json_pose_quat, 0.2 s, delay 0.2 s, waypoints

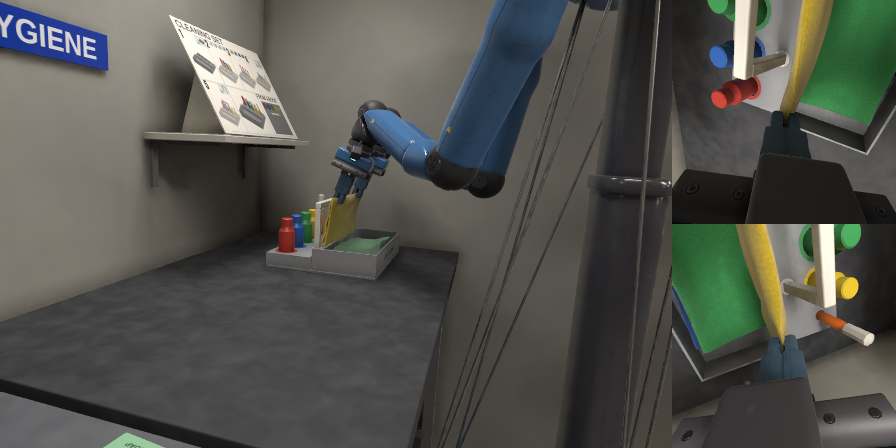R 489 -308 186, 35 1 -94, 94 1 35, 4. L 489 -123 186, 35 1 -94, -94 -1 -35, 4. Base. Camera 149 983 312, 29 -94 -17, -95 -31 4
{"right": {"position": [0.489, -0.308, 0.186], "rotation": [0.124, 0.693, 0.699, 0.128], "gripper": 0.004}, "left": {"position": [0.489, -0.123, 0.186], "rotation": [0.128, -0.701, 0.691, -0.121], "gripper": 0.004}, "base": [0.000, 0.000, 0.000]}

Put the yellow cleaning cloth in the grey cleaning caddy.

{"right": {"position": [0.478, -0.313, 0.154], "rotation": [0.134, 0.692, 0.696, 0.134], "gripper": 0.000}, "left": {"position": [0.478, -0.128, 0.155], "rotation": [0.136, -0.697, 0.691, -0.135], "gripper": 0.000}, "base": [0.000, -0.001, 0.000]}
